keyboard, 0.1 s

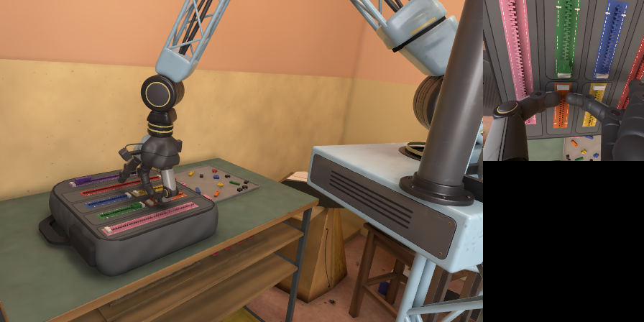R -192 366 770, -8 99 7, -72 -10 69, 8, tips 0 -17 158, 30 118 162, 0 14 160, -30 119 162. Base. Camera 1184, 3 30 95, 100 -9 0

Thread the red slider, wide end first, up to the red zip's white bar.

> x1 index 0 2 -2 ring 0 1 -1
